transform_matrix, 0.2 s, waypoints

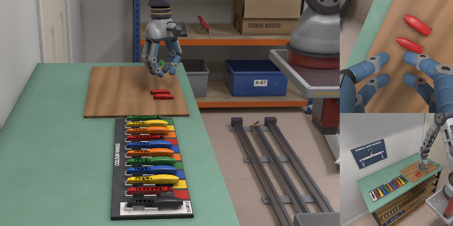R 693 -69 66, -4 8 -100, 86 51 1, 19, tips 19 -18 147, 18 18 147, -18 18 147, -18 -19 147. Base. Camera 798 1325 511, -8 -92 -38, -100 8 2
matrix: -0.505 0.862 -0.040 0.693 0.858 0.507 0.079 -0.069 0.088 0.005 -0.996 0.066; gripper: 0.019; thumb: 0.019 -0.018 0.147; index: 0.018 0.018 0.147; middle: -0.018 0.018 0.147; ring: -0.018 -0.019 0.147
base: 0.000 0.000 0.000

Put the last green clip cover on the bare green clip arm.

matrix: -0.396 0.917 -0.038 0.687 0.913 0.398 0.088 -0.128 0.096 0.001 -0.995 0.066
